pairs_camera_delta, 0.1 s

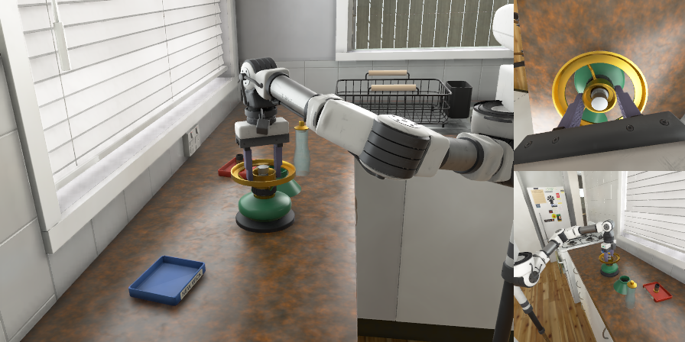R 15 5 1096, 4 93 35, -97 13 -22, 54. Base. Camera 513, -4 -93 -36

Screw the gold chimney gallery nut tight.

position x=+0 y=+1 z=+1 rotation rx=+1.6 ry=+25.1 rz=+9.9 grip=-13 | base forward=+0 left=+0 turn_left=+0.0
